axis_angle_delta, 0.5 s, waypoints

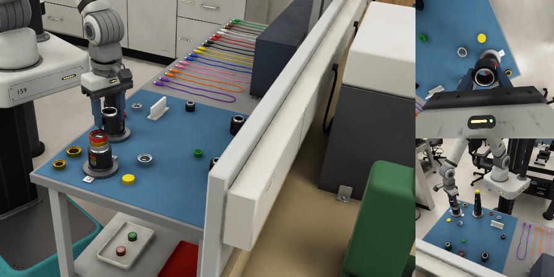R 557 -15 154, 1 0 -100, -7 -100 0, 51. Base. Camera 1400 -607 732, -56 64 -52, 72 69 6

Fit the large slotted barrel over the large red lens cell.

position: -2.3 -1.9 -0.6; rotation: -0.71 0.12 -0.70 0.8; gripper: 4.0
base: 0.0 0.0 0.0
